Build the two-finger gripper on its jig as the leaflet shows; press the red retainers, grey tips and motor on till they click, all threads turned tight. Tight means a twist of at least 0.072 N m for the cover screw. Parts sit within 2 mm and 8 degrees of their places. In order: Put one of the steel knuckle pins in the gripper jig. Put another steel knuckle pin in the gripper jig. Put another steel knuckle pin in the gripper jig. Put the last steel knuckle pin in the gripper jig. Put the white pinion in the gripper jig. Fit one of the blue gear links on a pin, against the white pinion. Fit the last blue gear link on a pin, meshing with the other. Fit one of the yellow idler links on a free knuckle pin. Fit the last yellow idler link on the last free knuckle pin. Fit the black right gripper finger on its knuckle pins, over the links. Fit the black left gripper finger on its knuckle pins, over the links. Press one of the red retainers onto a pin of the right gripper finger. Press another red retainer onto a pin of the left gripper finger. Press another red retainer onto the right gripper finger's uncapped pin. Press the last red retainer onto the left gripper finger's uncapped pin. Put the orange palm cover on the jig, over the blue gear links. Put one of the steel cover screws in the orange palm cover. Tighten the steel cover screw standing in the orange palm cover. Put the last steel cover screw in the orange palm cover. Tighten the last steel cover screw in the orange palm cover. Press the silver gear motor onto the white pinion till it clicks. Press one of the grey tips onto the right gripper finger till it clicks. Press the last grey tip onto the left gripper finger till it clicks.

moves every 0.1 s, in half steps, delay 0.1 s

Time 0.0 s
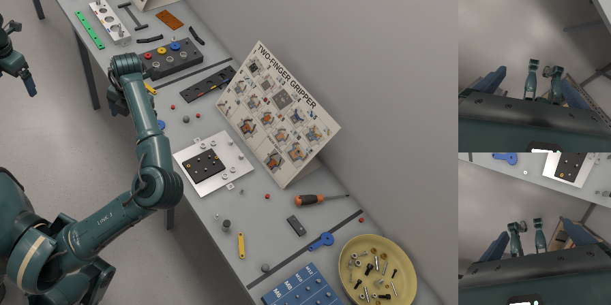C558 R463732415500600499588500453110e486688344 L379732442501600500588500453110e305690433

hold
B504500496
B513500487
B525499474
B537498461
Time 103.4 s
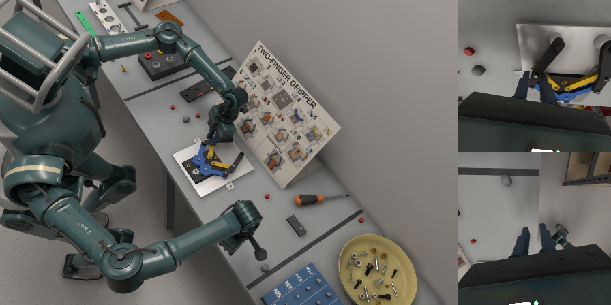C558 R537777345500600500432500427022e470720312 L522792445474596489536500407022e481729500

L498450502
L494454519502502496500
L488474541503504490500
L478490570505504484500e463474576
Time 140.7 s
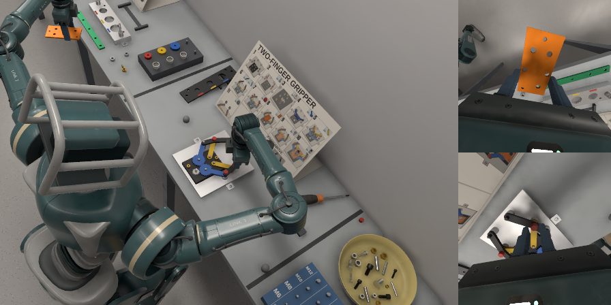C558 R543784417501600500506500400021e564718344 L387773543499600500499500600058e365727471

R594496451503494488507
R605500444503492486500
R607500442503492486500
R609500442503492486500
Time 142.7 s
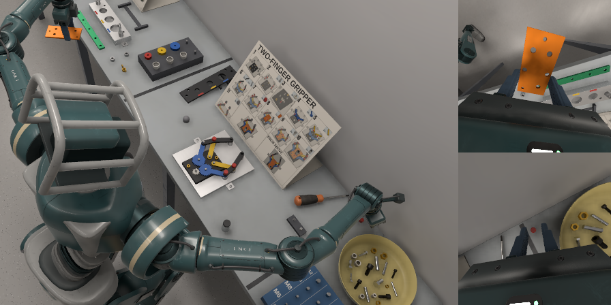C558 R651787377544589514531500405028e567731324 L387773542499600500499500600058e365727471

R502526502
hold
R500504500
hold
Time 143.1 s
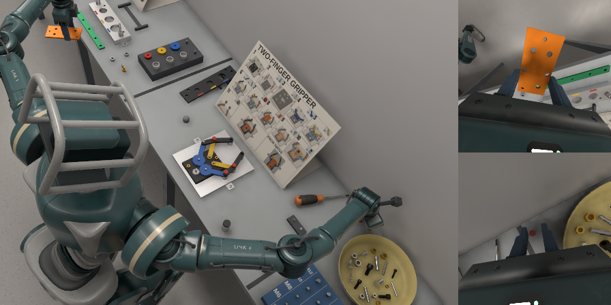C558 R652791377545588514531500405028e567733325 L387773542499600500499500600058e365727471

hold
hold
R492510505
R487522511502500498500
R489528509e500500496
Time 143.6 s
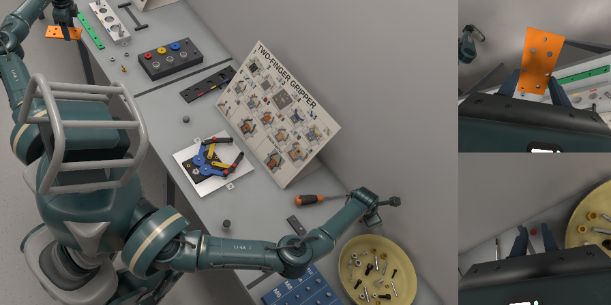C558 R650793378545588515531500405028e567733324 L387773543499600500499500600058e365727471

R492526505
R494520505
R498518502
R500510500
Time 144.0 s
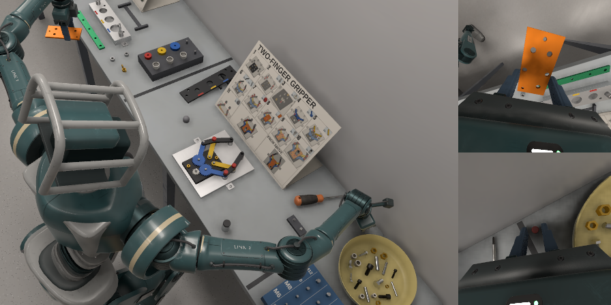C558 R649798379546588515530500405028e567734324 L387773542499600500499500600058e365727471

hold
hold
R500500500500500500472
hold
hold
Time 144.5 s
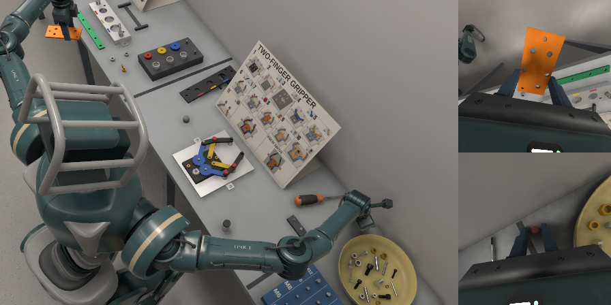C558 R649799379546588515530500405021e567734324 L387773543499600500499500600058e365727471

hold
hold
hold
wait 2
R500482500
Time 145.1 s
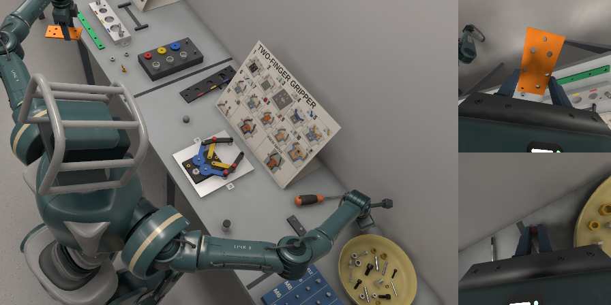C558 R649798379546588515530500405014e567734324 L387773543499600500499500600058e365727471

R500464500
R498450498
R492448501
R464450503500498500500
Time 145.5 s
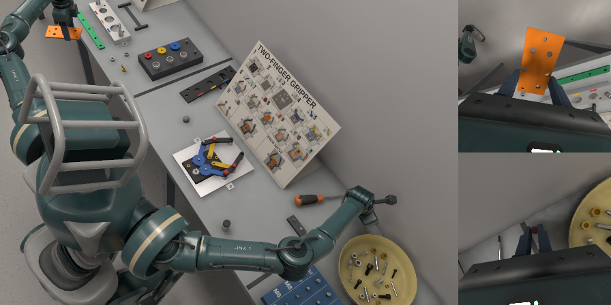C558 R648789379546588515531500405014e567730322 L387773542499600500499500600058e365727471

R430458506500496500500
R402476509500494502500
R387494512500494502500
R381502519500494502500
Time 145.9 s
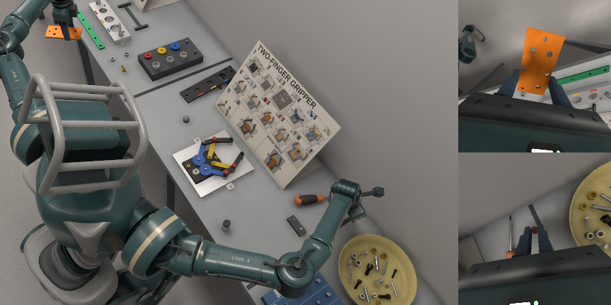C558 R625783382545588517535500406014e564727308 L387773542499600500499500600058e365727471

R382504529500494502500
R387502542500494502500e498492496
R390502554500494502500e504486518
R393502560500492502500e507484533
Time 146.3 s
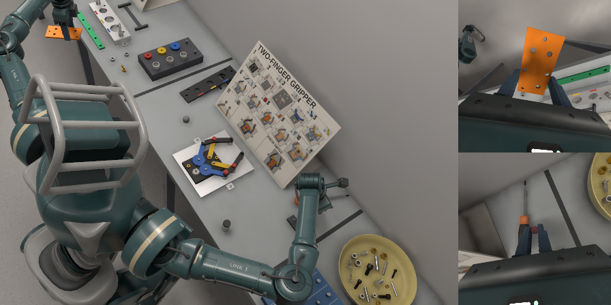C558 R604783390544588519538500408014e563726306 L387773542499600500499500600058e365727471

R393502562500492502500e510486545
R395500564500494502500e511486555
R395502564500494502500e510484565
R397502562500494500500e507482572
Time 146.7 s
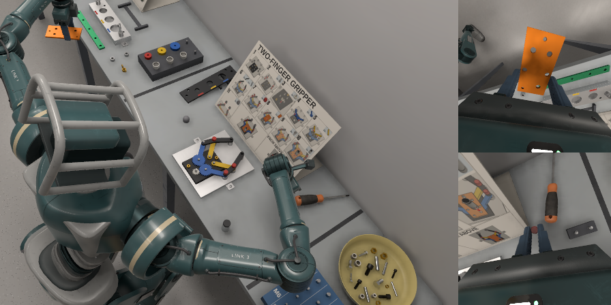C558 R580783403543588521543500410014e565723318 L387773543499600500499500600058e365727471

R397500562500494500500
R395500562500492502500
R395502562500492502500
R397500562500494500500
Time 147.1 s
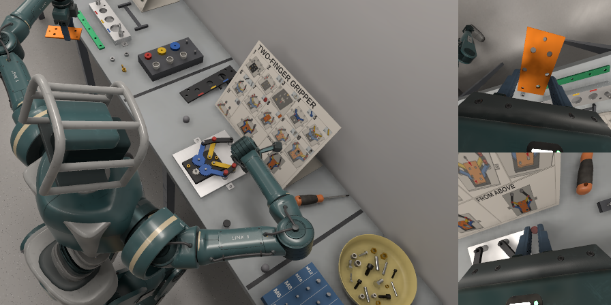C558 R557783417541588523547500412014e565719337 L387773542499600500499500600058e365727471

R397500562500494500500e477484602
R397500562500494502500e469484601
R397500562500494502500
R401500559500492500500
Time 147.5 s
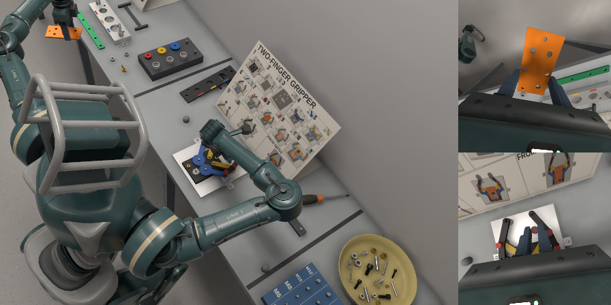C558 R534783430540588524551500414014e558717360 L387773542499600500499500600058e365727471

R407500555502494500500
R420500547502496502500
R439502536500496500500
R464510521500496500500
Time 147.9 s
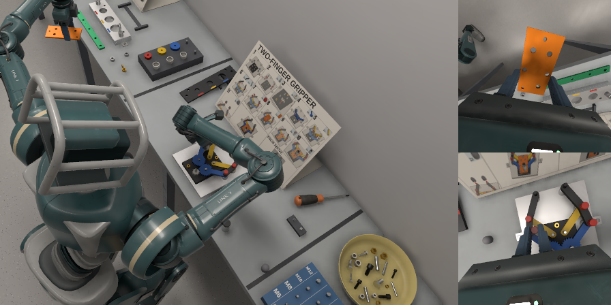C558 R517783440540588525554500416014e548717376 L387773543499600500499500600058e365727471

R483516510
hold
R500502502
hold
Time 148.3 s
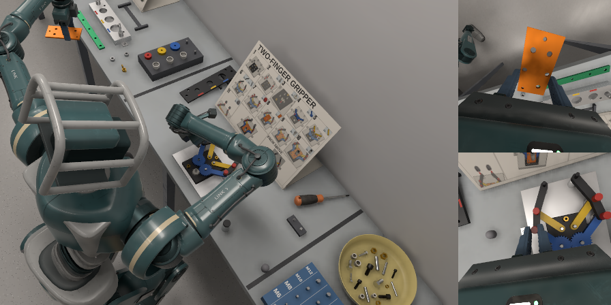C558 R515785442539588526555500416014e547718378 L387773542499600500499500600058e365727471

R500500500
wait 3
R500502498
R502506496498500498500
R502510496
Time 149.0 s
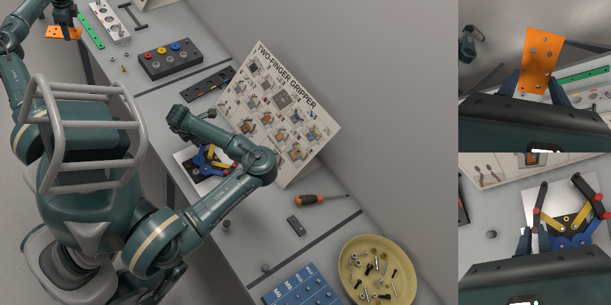C558 R515786441540588526555500416014e547718378 L387773542499600500499500600058e365727471

R500510498
R500508500
R500508500
R500508500
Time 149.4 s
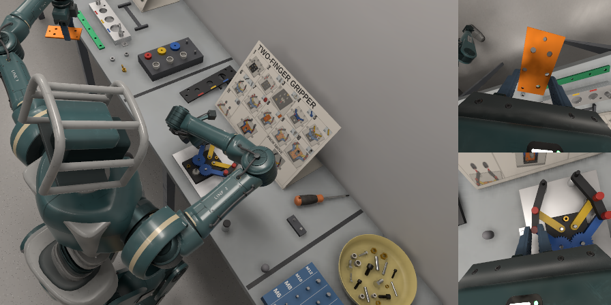C558 R515788441540588526555499416014e547719379 L387773542499600500499500600058e365727471

hold
hold
hold
R500504498
R500506498
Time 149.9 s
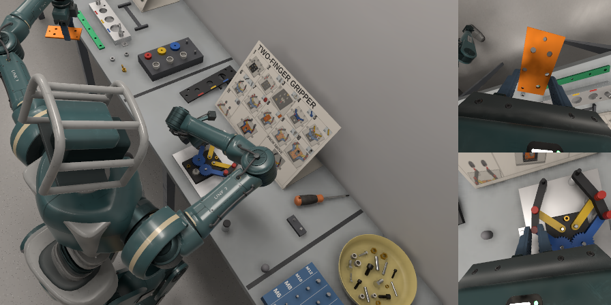C558 R515788441540588525555499416014e547720379 L387773542499600500499500600058e365727471

R500508500
R500512500
R500514498
R500518498
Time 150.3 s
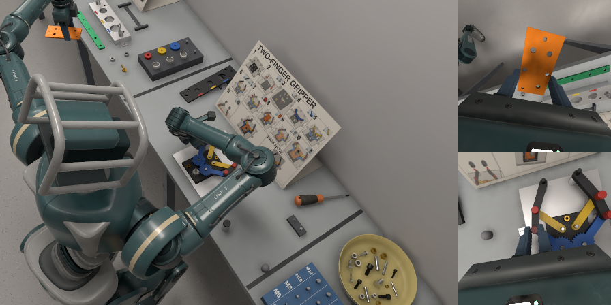C558 R515789441541588526555499416014e547720379 L387773542499600500499500600058e365727471

hold
hold
hold
R500512498
R500506498
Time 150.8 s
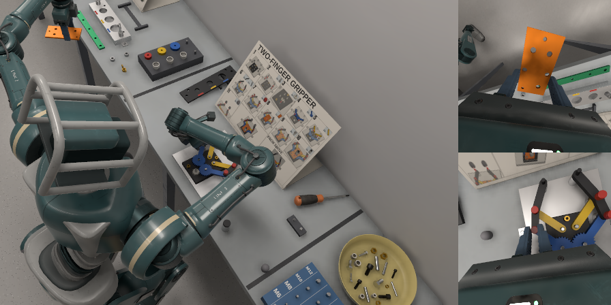C558 R515789441541587526555499416014e547720379 L387773542499600500499500600058e365727471

R500502498
R500500498498500502510
R500498500498500502507
R500498500
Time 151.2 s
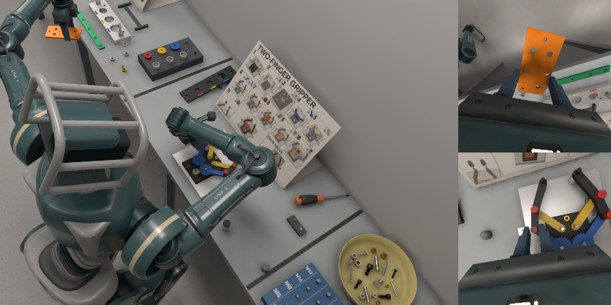C558 R515789441540588525555499416021e547720379 L387773542499600500499500600058e365727471

hold
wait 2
R500482500 L515500485500510500500
R502464500 L533502465500520500500
R518464494498500502500 L555504443500532500500
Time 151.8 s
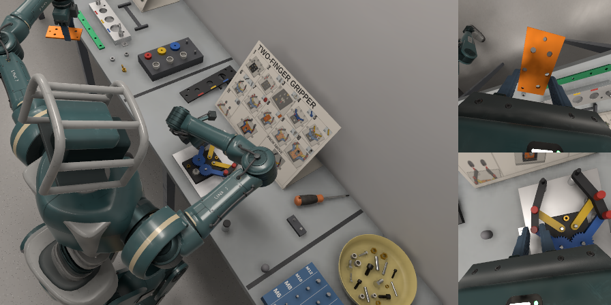C558 R515786441539588525555499416021e547718378 L389773540499600500504500600058e362728470

R539474486497500506500 L574506427500544500500
R568484476491500513500 L583506418500550500500
R591490468488500519500 L586506412498552500500
R603492465486502521500 L586506412498552498500
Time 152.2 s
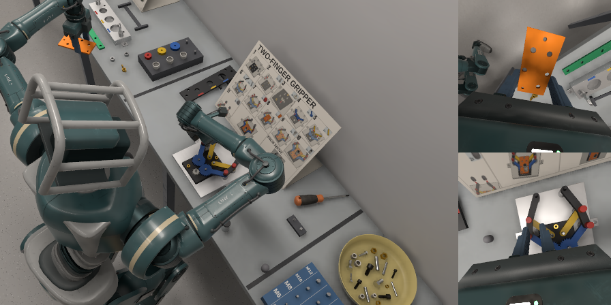C558 R526781437533592521555499417021e556718365 L405775524499600502537499593058e358730467

R607492464486500521500 L586508412498552498500
R607492464486500521500 L587508414498552500500
R605492462486500521500 L589508414498552500500e526482516
R601492465486500519500 L589508414498552500500
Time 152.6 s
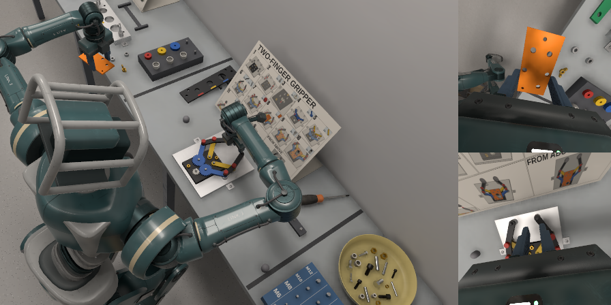C558 R549779429517598510555500416021e563721350 L425776505499600501570500571058e361729469

R593492467488500517500 L588506412498552498500
R578494473489500515500 L586508412498552498500
R562494476491500511500 L587506414500552500500
R543496484495500507500 L589508414500552500500e577470529
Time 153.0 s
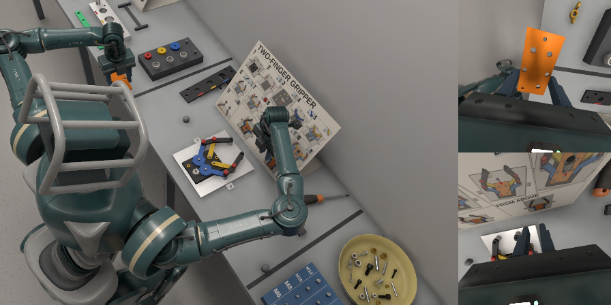C558 R568777423503600502555500416021e564723347 L444778486500600501592500539058e372725475

R527498491496500504500 L589508414498552500500e585468526
L587506414498552498500e594476522
R502498500e498492502 L589506414500552498500e604478517
R500498500 L589508414500552498500
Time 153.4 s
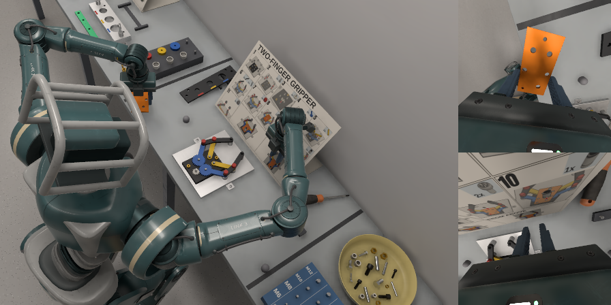C558 R573777421500600499555499417021e564723347 L463780467500600501600500500058e393719480

L589506414498552498500
L589506414498552500500
L589506414500552500500e623492483
L586508412500552498500e618494473
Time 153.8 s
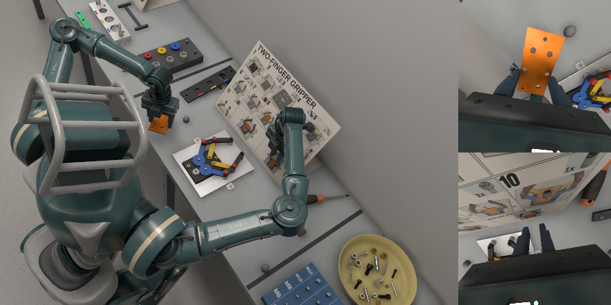C558 R573777421500600499555499417021e564722347 L483781448500600500592500460058e419717479

L587506414500552498500e613502466
L585506418498550498500e607506458
L581506420498546498500
L568506432500540498500
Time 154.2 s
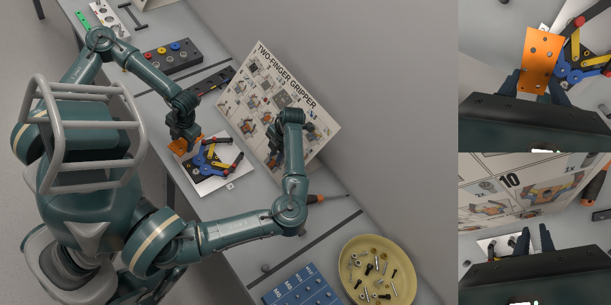C558 R573777421500600499555499417021e564722347 L502783429500600500570500429058e443718470

L554508449500530498500
L533512471500518498500
L515516489
L504512498500502500500
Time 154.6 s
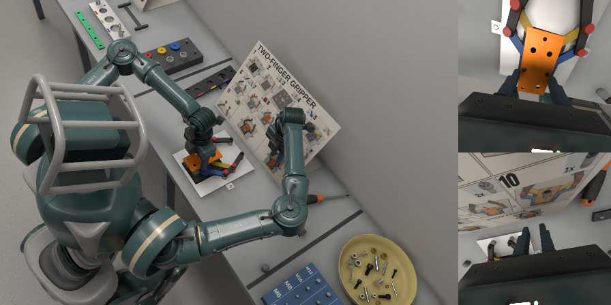C558 R573777421500600499555499417021e564722347 L511785419501600500554500416058e452720464

hold
hold
hold
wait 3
L502500502
